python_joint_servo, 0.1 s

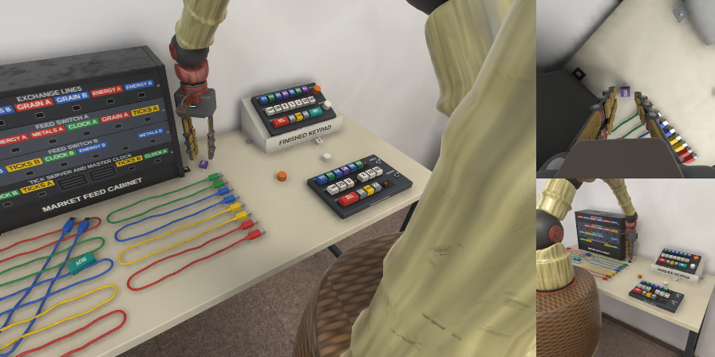R joints -19 39 30 67 1 44 43, 677 227 54, -1 0 -100, -41 -91 0, 36. Torso joints 303. Base. Camera -57 274 570, 72 -24 -65, -29 -96 3
arm.servo_j([-0.334, 0.686, 0.523, 1.173, 0.011, 0.761, 0.753])
arm.gripper.move(0.036)
torso.move(0.303)
base.move(0.000, 0.000, 0.000)

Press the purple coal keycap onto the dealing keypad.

pass
